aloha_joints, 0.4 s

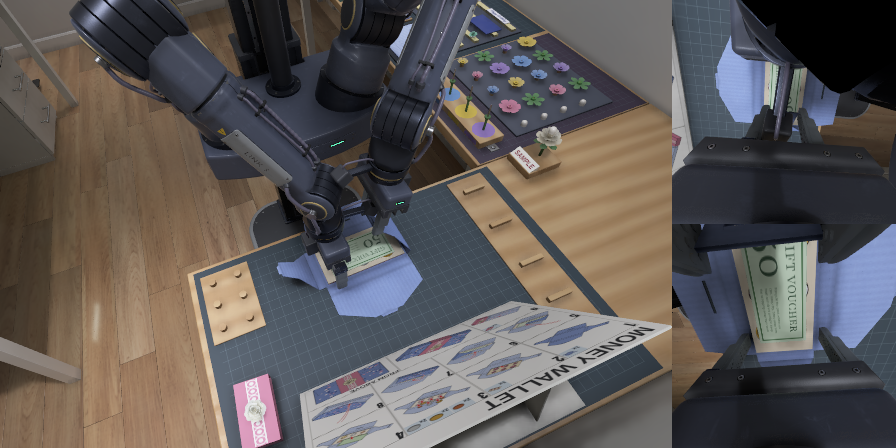R joints -13 53 6 105 -43 36 -36, 431 -61 13, 0 1 -100, 100 2 0, 99. L joints -5 42 21 106 -34 43 -42, 429 31 105, 0 -19 -98, -100 -1 0, 40. Torso joints 524. Base. Camera 799 -152 694, -54 16 -82, 38 92 -7
[-0.089, 0.726, 0.361, 1.845, -0.588, 0.754, -0.725, 0.36, -0.224, 0.922, 0.107, 1.830, -0.746, 0.636, -0.632, 0.90, 0.524, 0.000, 0.000, 0.000]

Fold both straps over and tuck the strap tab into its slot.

[-0.068, 0.730, 0.378, 1.848, -0.573, 0.729, -0.742, 0.45, -0.222, 0.936, 0.101, 1.827, -0.750, 0.624, -0.629, 0.91, 0.523, 0.000, 0.000, 0.000]
